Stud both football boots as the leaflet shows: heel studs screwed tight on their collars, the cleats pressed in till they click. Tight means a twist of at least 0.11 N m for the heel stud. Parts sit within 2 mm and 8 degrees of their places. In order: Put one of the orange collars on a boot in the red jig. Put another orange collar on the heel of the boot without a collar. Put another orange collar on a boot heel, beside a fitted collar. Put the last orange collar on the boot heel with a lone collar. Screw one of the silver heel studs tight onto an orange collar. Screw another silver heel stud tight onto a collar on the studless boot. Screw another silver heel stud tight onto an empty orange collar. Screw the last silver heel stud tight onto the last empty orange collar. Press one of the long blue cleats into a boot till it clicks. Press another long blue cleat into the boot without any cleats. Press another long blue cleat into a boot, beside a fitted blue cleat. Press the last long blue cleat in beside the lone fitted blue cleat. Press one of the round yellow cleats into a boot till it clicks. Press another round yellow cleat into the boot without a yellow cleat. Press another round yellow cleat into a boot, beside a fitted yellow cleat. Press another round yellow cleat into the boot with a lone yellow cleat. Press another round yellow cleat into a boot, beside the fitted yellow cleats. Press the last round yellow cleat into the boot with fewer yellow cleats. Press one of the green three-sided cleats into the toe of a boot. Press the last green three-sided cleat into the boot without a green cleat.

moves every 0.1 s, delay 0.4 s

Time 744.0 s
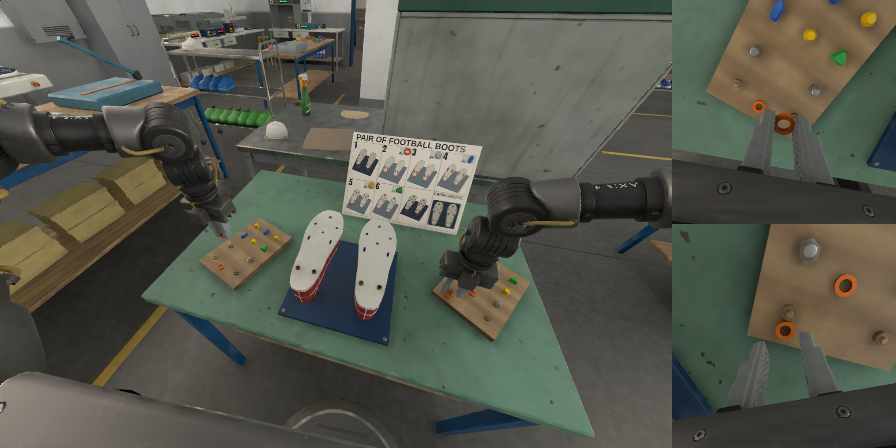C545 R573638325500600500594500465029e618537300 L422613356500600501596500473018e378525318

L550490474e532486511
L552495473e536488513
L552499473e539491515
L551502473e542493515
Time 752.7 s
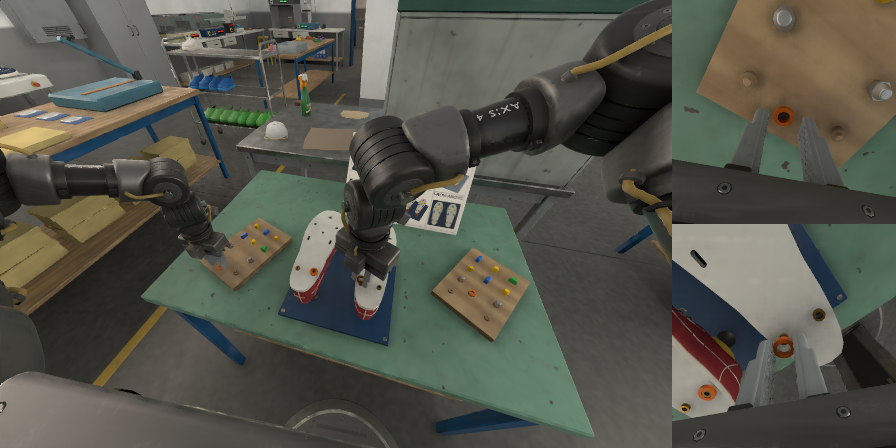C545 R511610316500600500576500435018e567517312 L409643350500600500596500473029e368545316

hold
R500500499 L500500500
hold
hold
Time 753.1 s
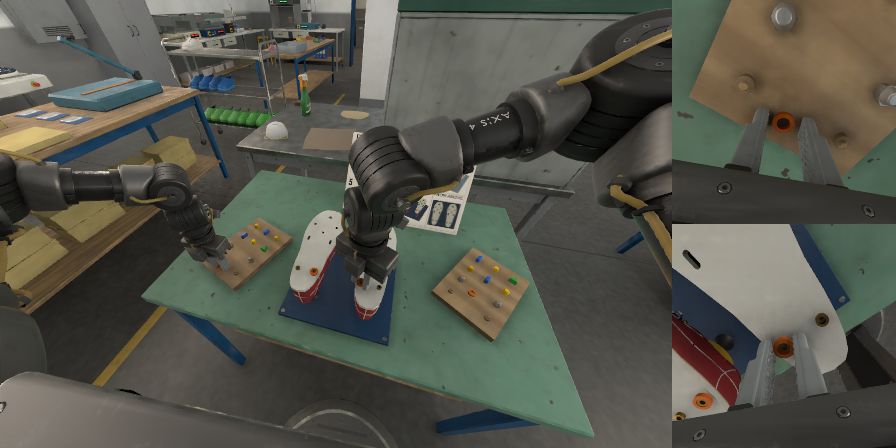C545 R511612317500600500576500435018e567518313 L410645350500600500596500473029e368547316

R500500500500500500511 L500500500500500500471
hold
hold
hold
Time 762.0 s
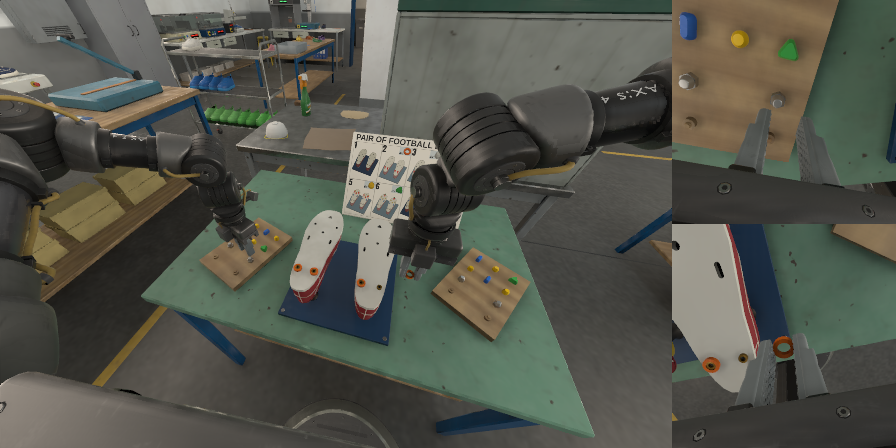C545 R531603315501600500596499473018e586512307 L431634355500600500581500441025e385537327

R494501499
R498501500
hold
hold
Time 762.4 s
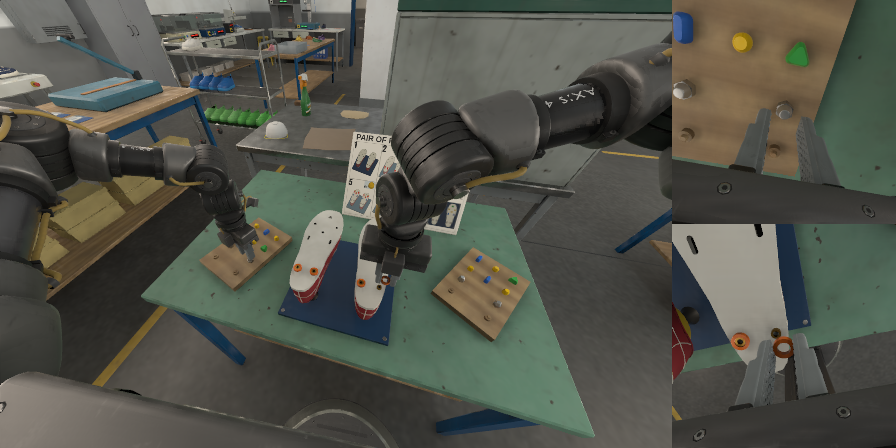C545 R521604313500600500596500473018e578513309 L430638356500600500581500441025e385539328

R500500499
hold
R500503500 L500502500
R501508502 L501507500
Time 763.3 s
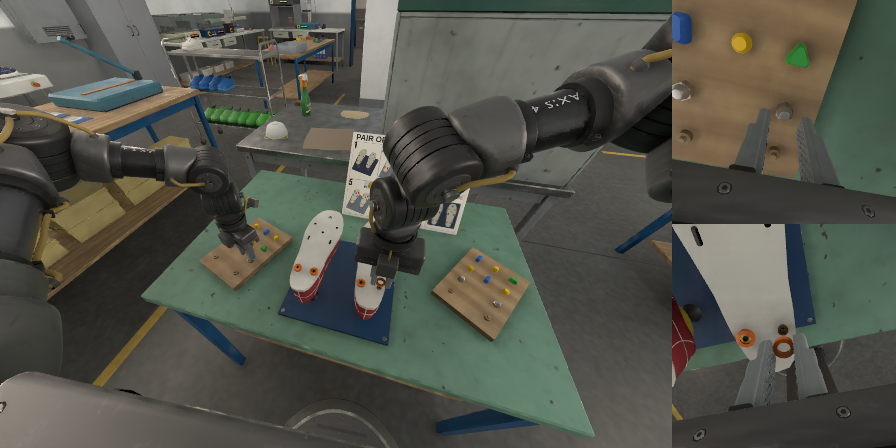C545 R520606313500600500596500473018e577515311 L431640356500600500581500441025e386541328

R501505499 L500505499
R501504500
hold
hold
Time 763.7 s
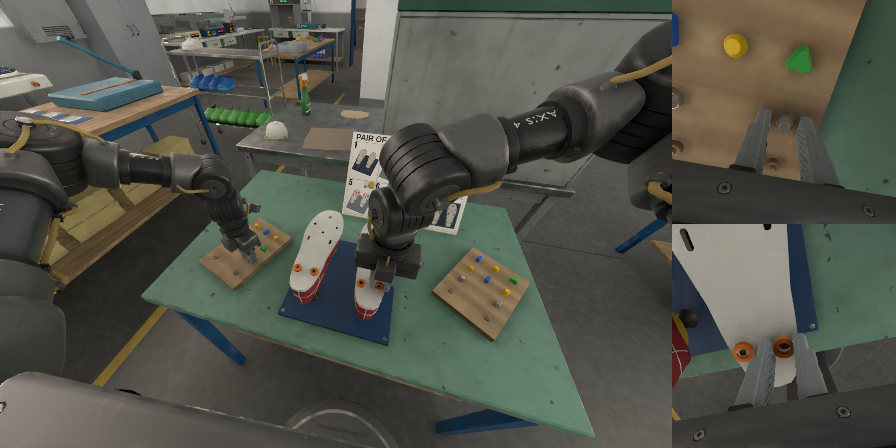C545 R520611314500600500596500473018e577518312 L431644356500600500581500441025e386543329

R501501500
R501499500
hold
R501500500
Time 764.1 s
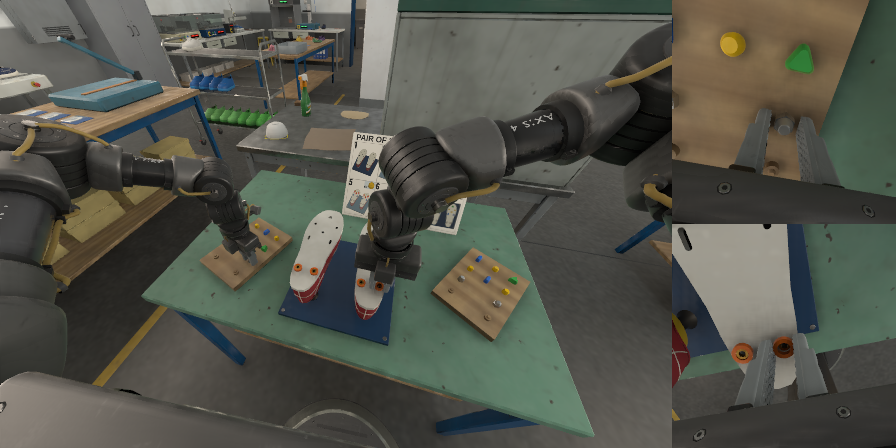C545 R520611314500600500596500473018e577518312 L431645356500600500581500441025e386544329

R500502499
R500504499
hold
hold
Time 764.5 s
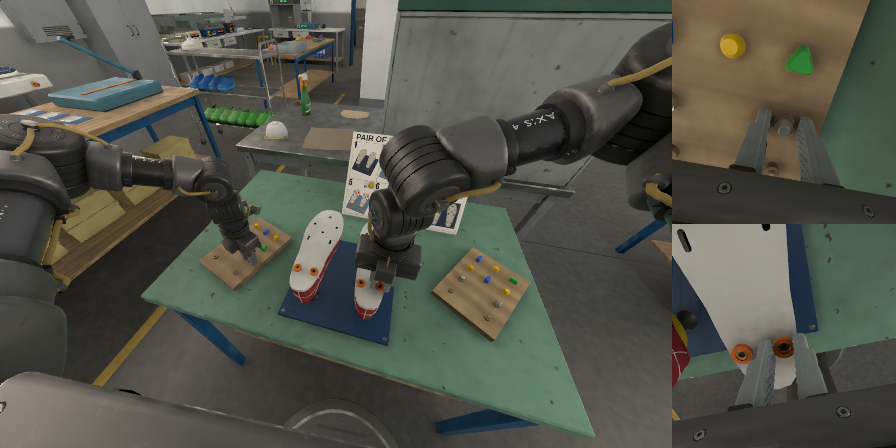C545 R520611314500600500596500473018e577518312 L431645356500600500581500441025e386544329

R500500500
hold
hold
R500500500500500500510 L500500500500500500475
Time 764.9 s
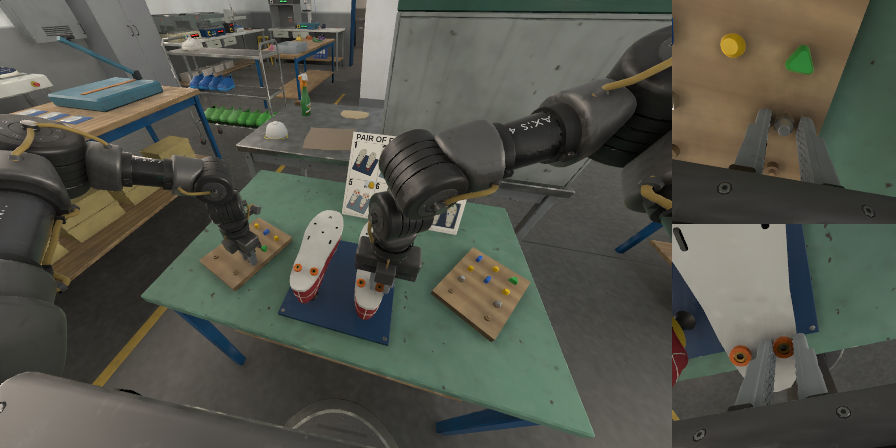C545 R520612314500600500596500473018e577519312 L431645356500600500581500441025e386544329

hold
hold
hold
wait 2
R500497500 L500497500
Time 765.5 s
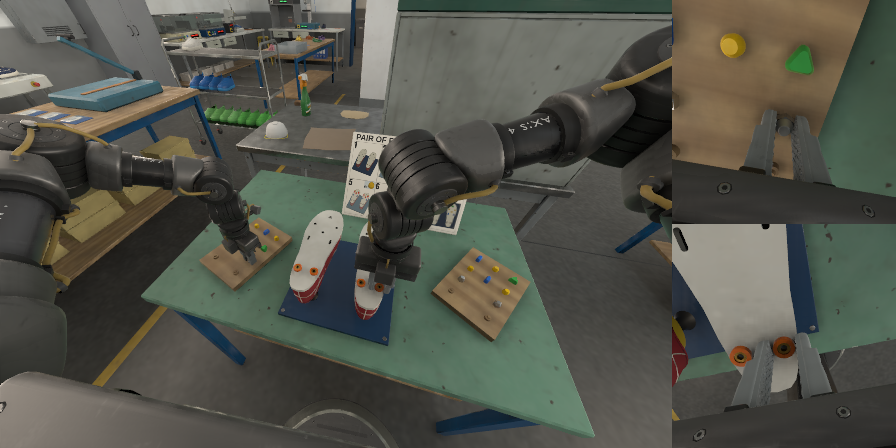C545 R520612314500600500596500473028e577519312 L431645356500600500581500441015e386544329

R500491500 L500492500
R503483500 L501484500
R507475501500502500500 L501475499
R518477506500504500497 L503467498500496500500
R532488512500507500500e531491488 L506460496500490500500
R544502516500509500500e539501489 L511458494500480500500
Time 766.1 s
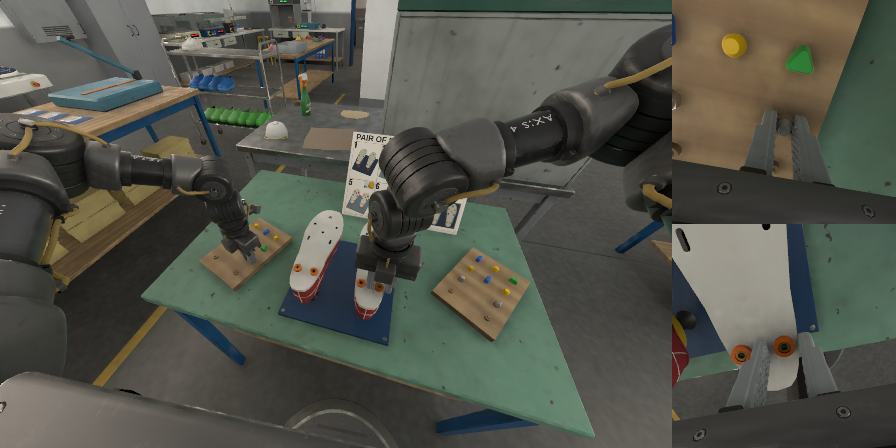C545 R520610314500600500596500473028e578517311 L430643356500600500581500441015e386542328

R549511518500511500500 L516458491499470500500e505474496
R548516518500512500500 L521461488499461500500e510476499
R547518517500513500500 L525463486499455500500e513476500
R546520516500514500500 L529467484499449500500e519473501
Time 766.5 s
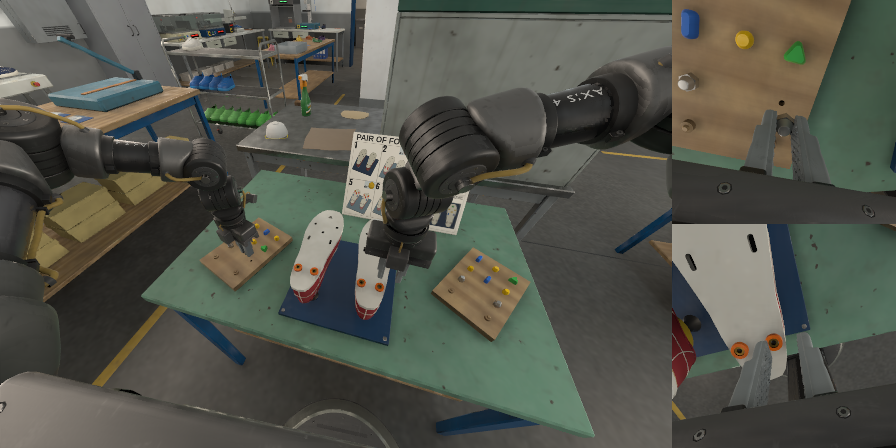C545 R529603317500600500594500467025e588513307 L432630355501600501586500448015e385534326

R546522516501515500500 L531470482499445500500e522472501
R545523516501515500500 L534474481499443500500e524477503
R545524516500515499500 L536477479500441500500e527475502
R543525516500513499500 L536481479500442500500e530476502
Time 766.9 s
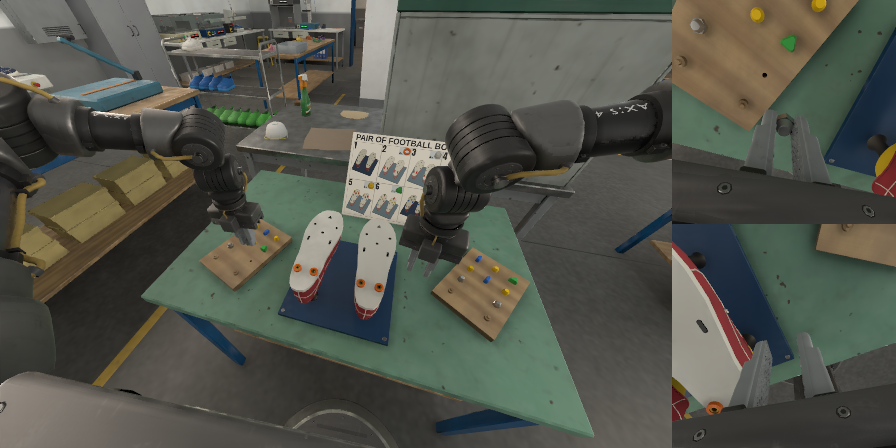C545 R547610324500600500588500452025e603520304 L440615350500600500600500498015e389524326

R542526516500513499500 L537484478499442500500e531480503
R541527515501511500500 L538488478499444499500e531488505
R539528514501510500500 L540491477499445499500e534491506
R534527513501507500500 L540494477500450500500
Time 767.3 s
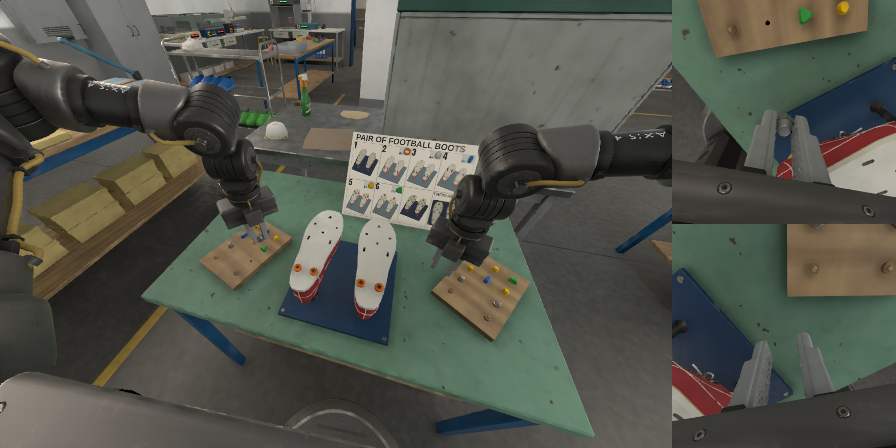C545 R564619330500600500577500436025e614527300 L453605343500600501573500568015e399514326

R528524511500504500500 L539498477499456500500
R521520508 L534501479499465500500
R513516505 L528504483500474499500
R506512503 L522504487500482499500
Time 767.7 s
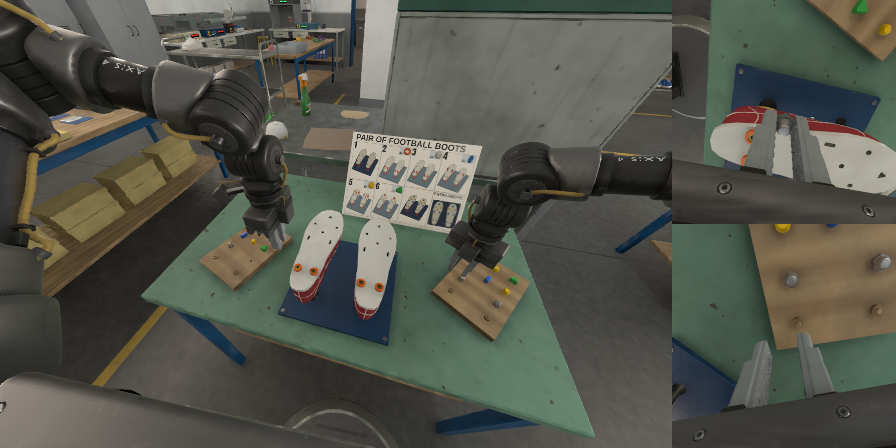C545 R580629335500600500567500425025e621535297 L468601334500600500509500600015e412510328

R503507501 L516504490500490499500
R501503500 L511502494
L507502496
hold
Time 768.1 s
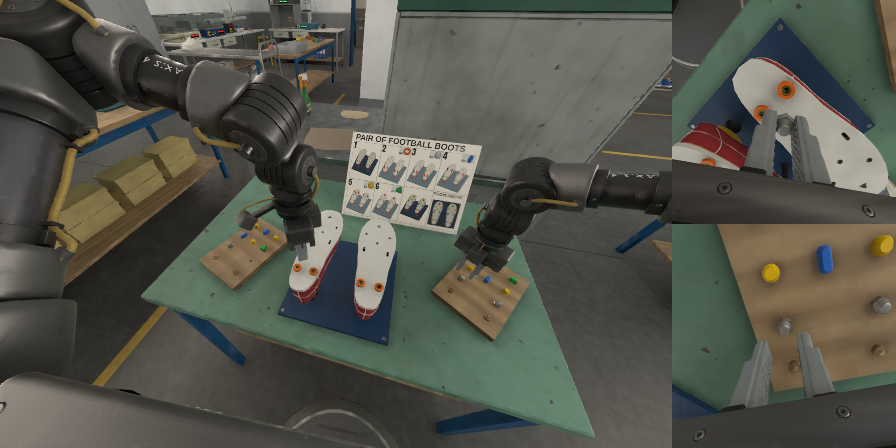C545 R587637338499600499565500424025e622540297 L480601327500600500466500594015e424510331

hold
hold
hold
hold
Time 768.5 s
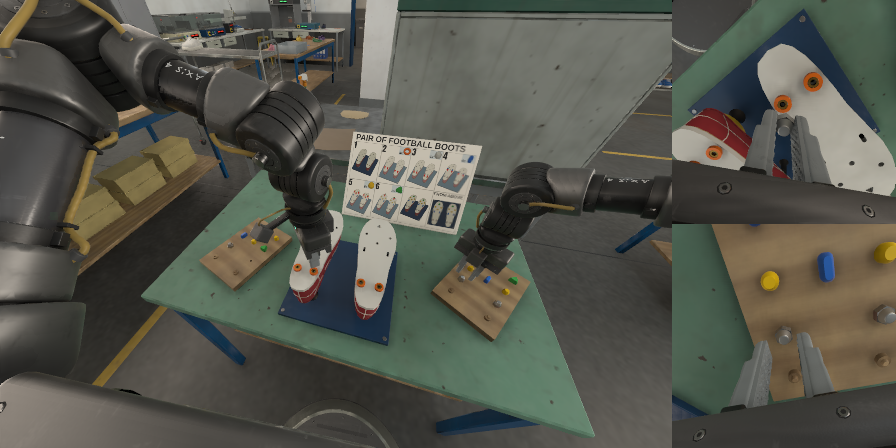C545 R588638338500600500565500424025e623541297 L485602324500600500460500592015e427511331

R500505500 L499505499
R499510500 L498511499
R499514500 L498514499
R500513500 L499514500
R500510500 L499511500
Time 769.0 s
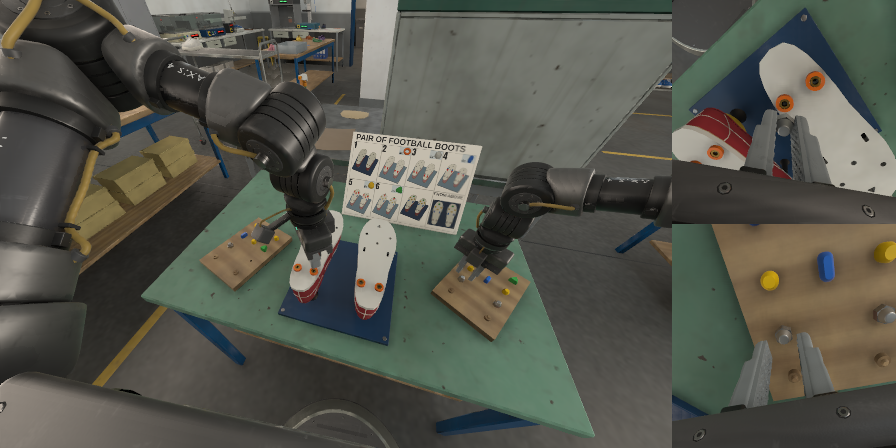C545 R588638339500600500565500424025e623541297 L485603324500600500461500592015e427511332

R500508499 L500509499e503503502
R500505500 L500506499
R500503500
R500502500 L500502500
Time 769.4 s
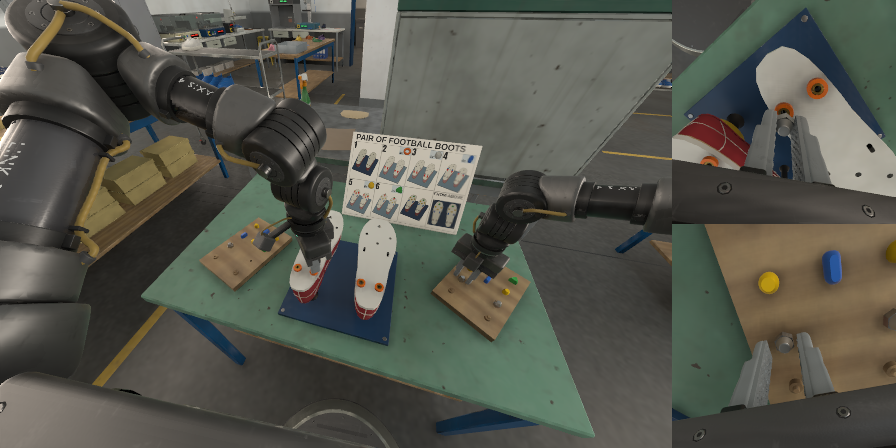C545 R588643338500600500565500424025e622544298 L484608324500600500461500592015e428515333

hold
hold
hold
L500500500500524500500
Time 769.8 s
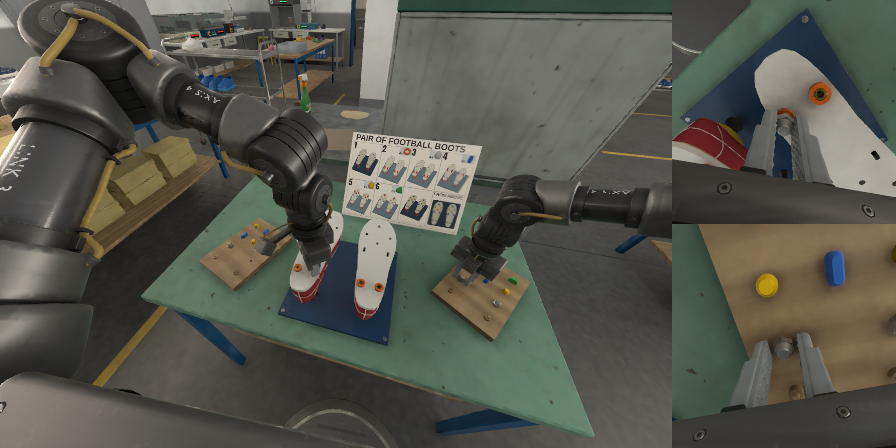C545 R588645338500600500565500424025e622545298 L484610324500600500461500592015e429515334

L500500500500548500500
L500500500500564500500e501496498
L500500500500565500500
L500500500500566500500
L500500500500566500500
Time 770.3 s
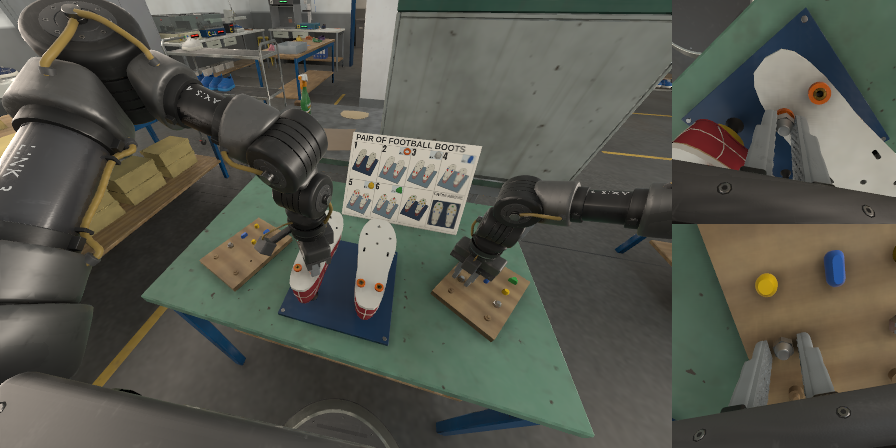C545 R588645338500600500565500424025e622545298 L484610324500600500478500598015e429516334

L500500500500565500500e501497499
L500500500501565500500
L500500500501566500500
L500500500500565500500e501496498
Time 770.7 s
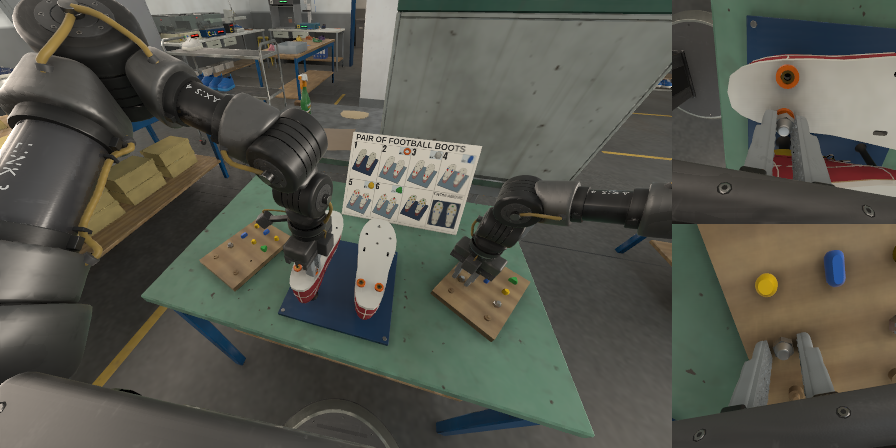C545 R588645338500600500565500424025e622545298 L484610324500600500560500580015e429515333

L500500500500566500500
L500500500501566500500
L500500500500566500500e501497498
L500500500500566500500
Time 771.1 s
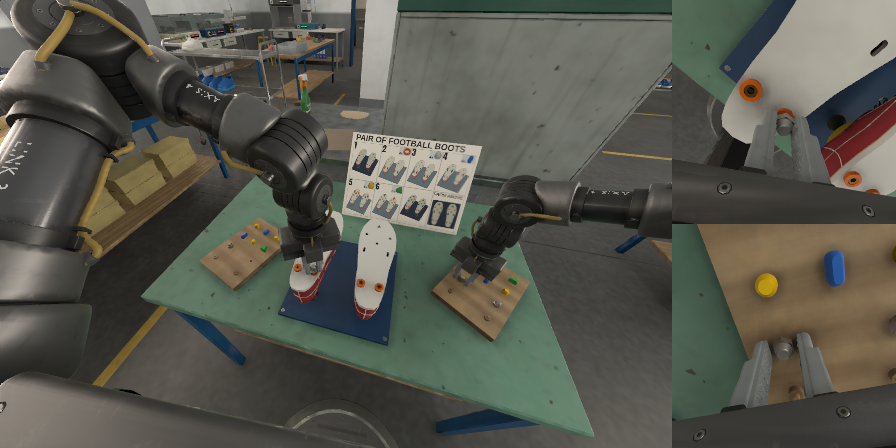C545 R588645338500600500565500424025e622545298 L484610324500600500600500506015e429513333

L501500500500566500500
L501500500500565500500e501496499
L501500500500566500500
R500500500 L501500500500566500500
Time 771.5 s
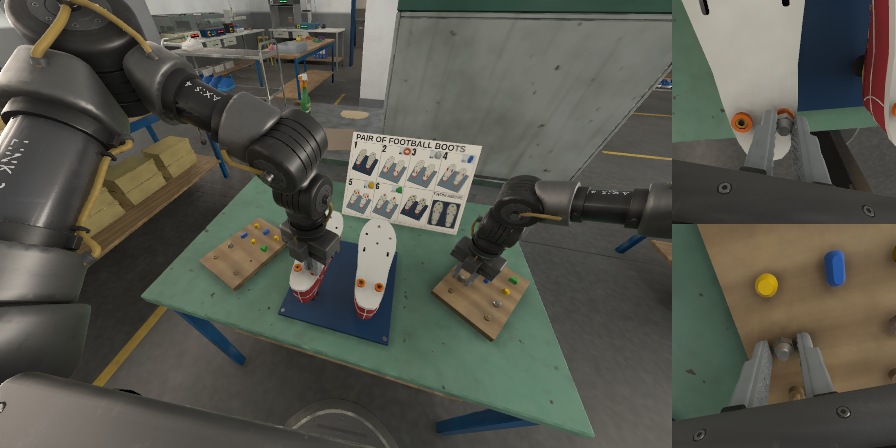C545 R588645338500600500565500424025e622545298 L484610324500600500569500427015e430512332

L501500500500565500500e501498499
L500500500500566500500
L500500500500566500500e501495497
L500500500500565500500
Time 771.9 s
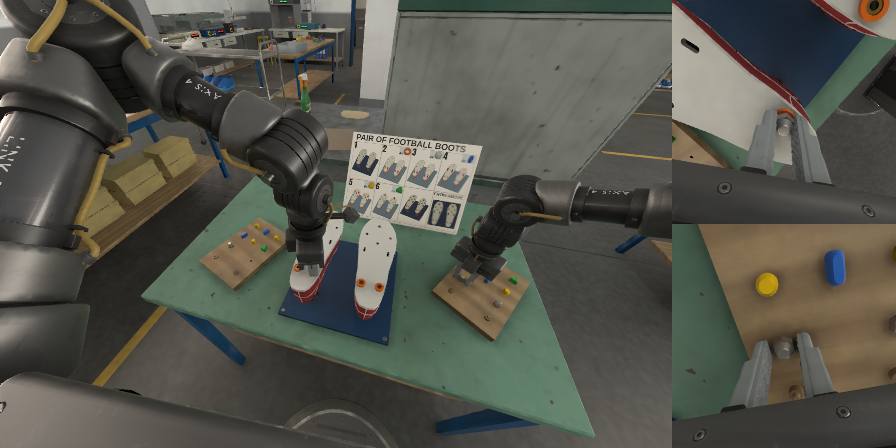C545 R588645338500600500565500424025e622545298 L484610324500600500489500401015e431511332

L500500500500566500500
L500500500500562500510e501497499
L500500500500542500509
hold
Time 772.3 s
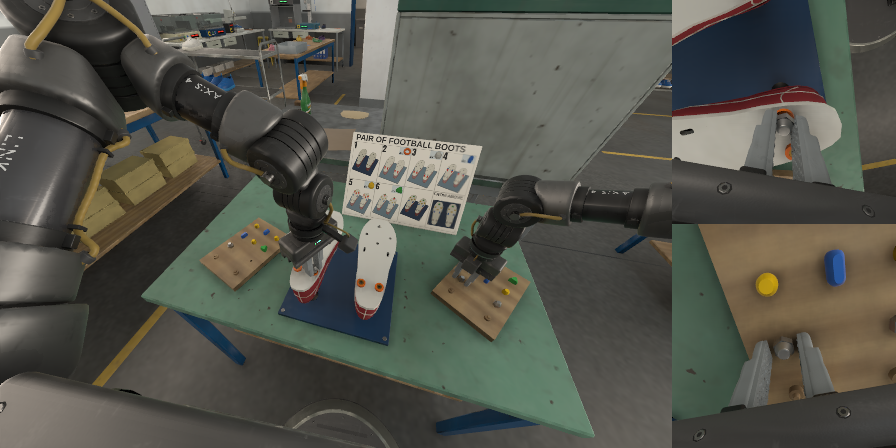C545 R588645338500600500565500424025e622545298 L484610324500600500417500445015e431510331

L500500500500504500500
L500500500500496500500
L500500500500476500500
L500499500500453500500e500500500
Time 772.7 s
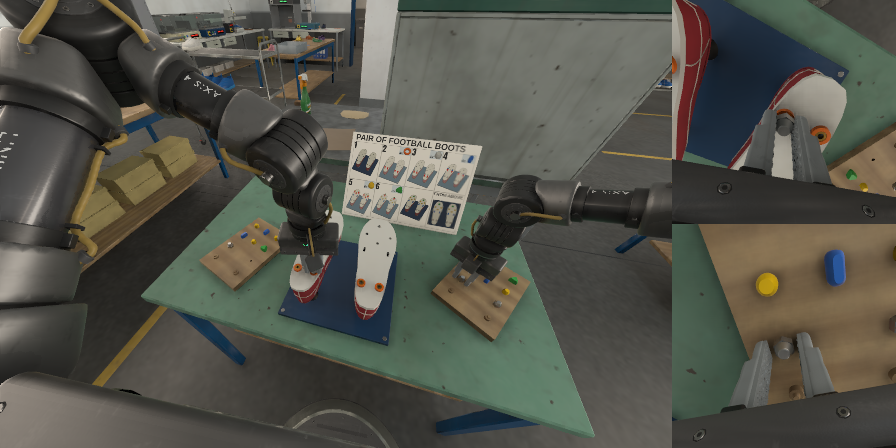C545 R588645338500600500565500424025e622545298 L484610324500600500401500510024e431509331

L500499500500439500500
L500499500500435500500
L500500500500434500500
L500500500500434500500e499501501
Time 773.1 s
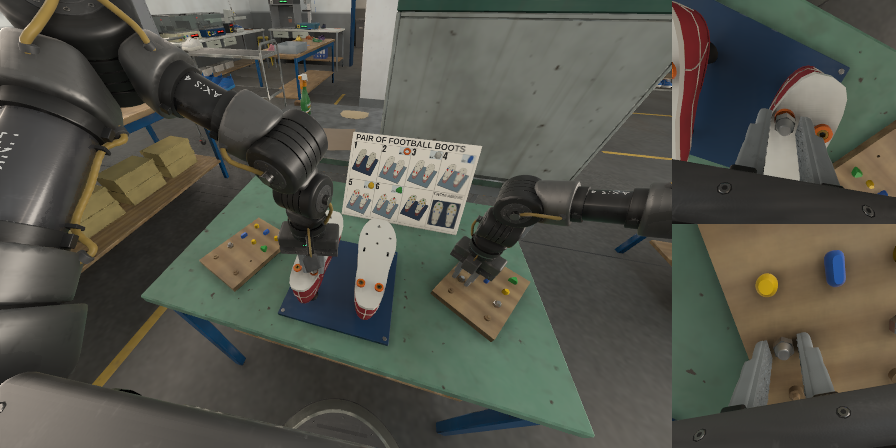C545 R588645338500600500565500424025e622545298 L484610324500600500400500493024e431509331

L499500500500434500500
L500500500500435500500
L500500499500434500500
L500500500500434500500e499502501
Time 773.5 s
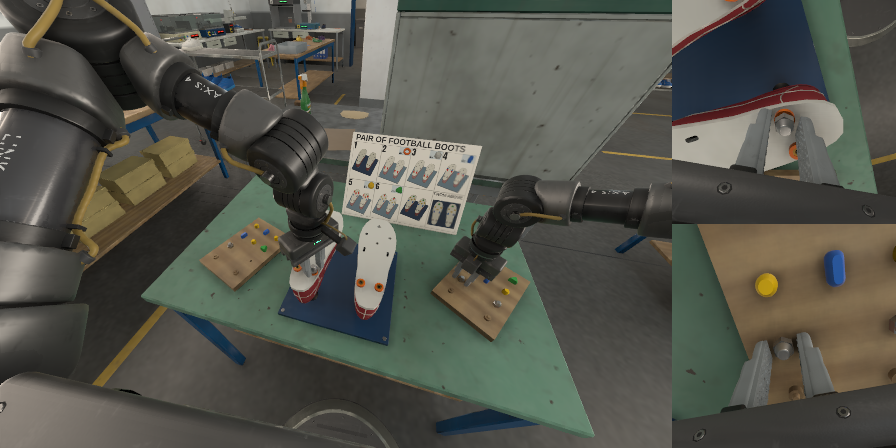C545 R588645338500600500565500424025e622545298 L484610324500600500440500420024e431511331

L500500500500435500500
L500500500500435500500
L500500499500435500500e499502501
L500500500500435500500
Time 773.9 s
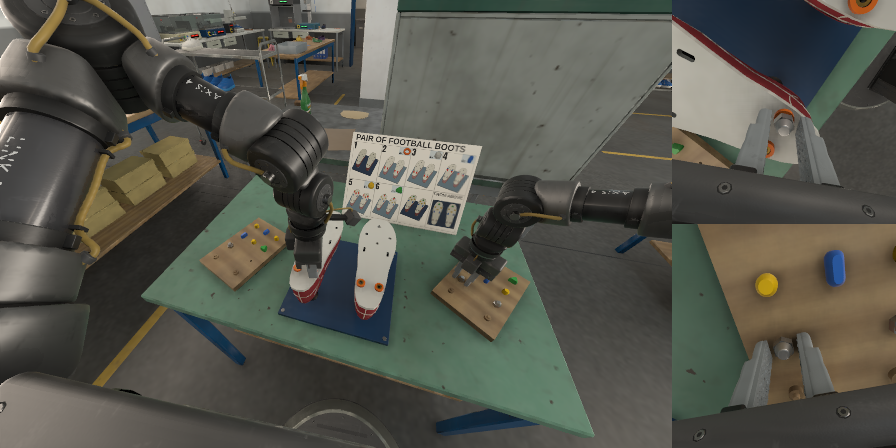C545 R588645338500600500565500424025e622545298 L484610324500600500524500403024e430512332

L500500500500435500500
L500500500500434500500e499503501
L499500500500435500500
L499499500500434500500
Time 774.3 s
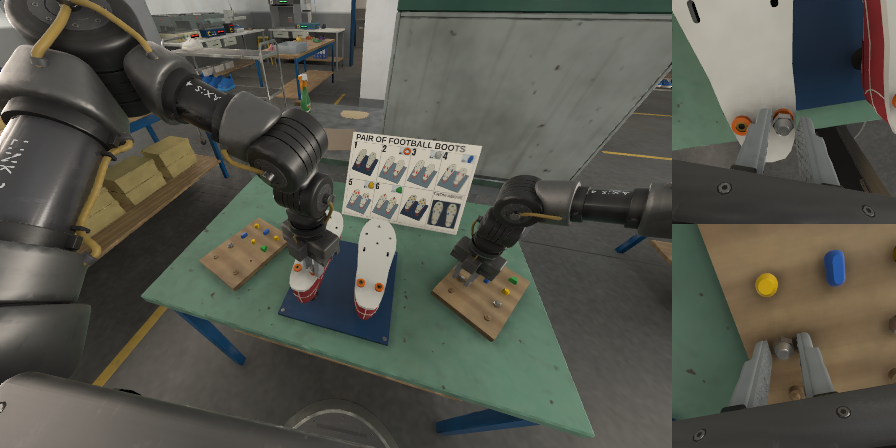C545 R588645338500600500565500424025e622545298 L484610324500600500589500455024e430513332

L500499500500435500500e500502501
L500500500500434500500
L500501500500435500500
L500500499499434500500e500502501
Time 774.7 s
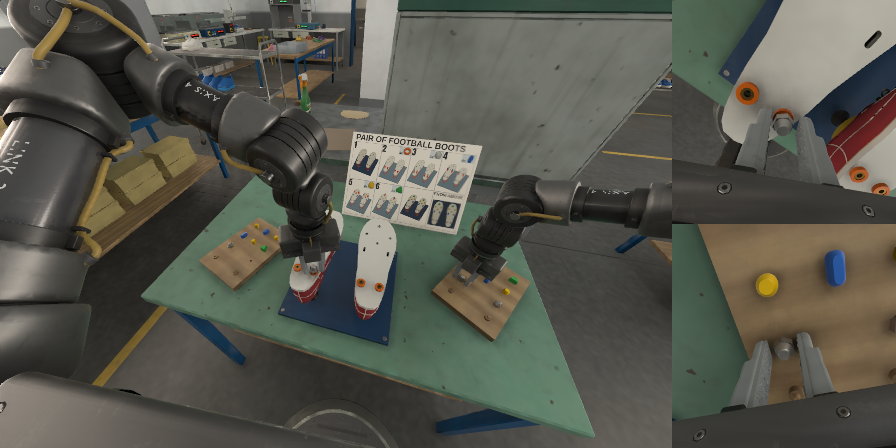C545 R588645338500600500565500424025e622545298 L484610324500600500592500540024e429514333

L500500499499434500500
L500500500500438500476
L500500500500459500500
L500500500500482500500
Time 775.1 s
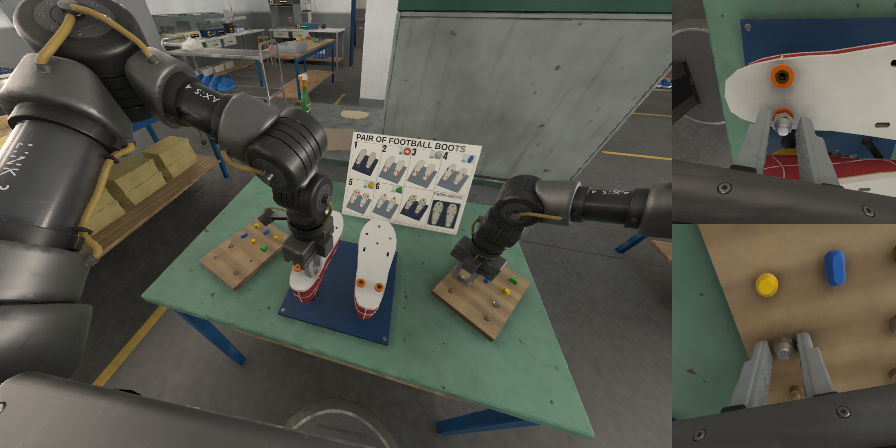C545 R588645338500600500565500424025e622545298 L484610324500600500529500596024e429515334

hold
L500500500500504500500
L500500500500524500500
L500500500500547500500e501496498
